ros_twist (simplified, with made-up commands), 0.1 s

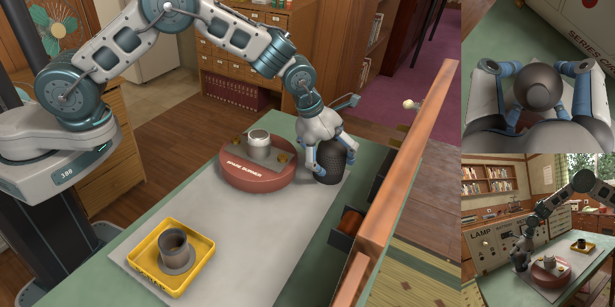R 709 360 79, 38 22 -90, -19 -93 -31, 86, tips 0 -53 157, 52 0 157, 0 52 157, -52 0 157. Camera 767 -296 584, -37 69 -63, 89 46 -3

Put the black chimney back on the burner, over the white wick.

twist: {linear: {x: 0.000, y: 0.000, z: 0.000}, angular: {x: 0.00, y: 0.00, z: 0.00}}
gripper: {position: 0.078}
thumb: {thumb_x: 0.000, thumb_y: 0.010, thumb_z: 0.017}
index: {index_x: 0.078, index_y: 0.000, index_z: 0.021}
middle: {middle_x: 0.000, middle_y: 0.074, middle_z: 0.021}
ring: {ring_x: -0.078, ring_y: 0.000, ring_z: 0.021}
